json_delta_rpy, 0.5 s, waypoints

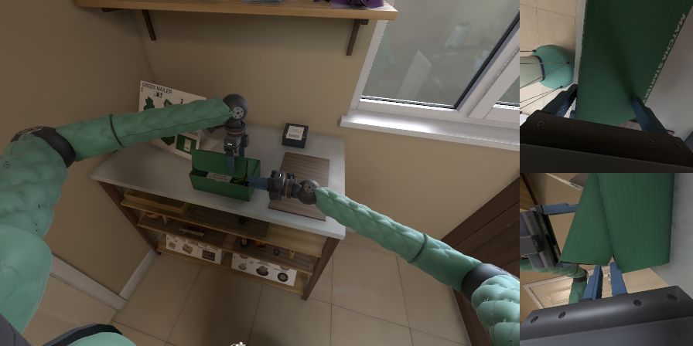R 660 120 109, 14 99 -5, 0 -5 -100, 15. L 726 188 143, -11 1 -99, 98 -14 -11, 96. Base. Camera 144 13 671, 70 10 -70, 15 -99 0

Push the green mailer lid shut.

{"right": {"position": {"x": -0.9, "y": 0.6, "z": -3.1}, "rotation": {"roll": -0.3, "pitch": 0.3, "yaw": 0.0}, "grip": 0.15}, "left": {"position": {"x": -11.3, "y": 2.4, "z": -25.8}, "rotation": {"roll": -1.7, "pitch": -13.8, "yaw": 0.3}, "grip": 0.87}}
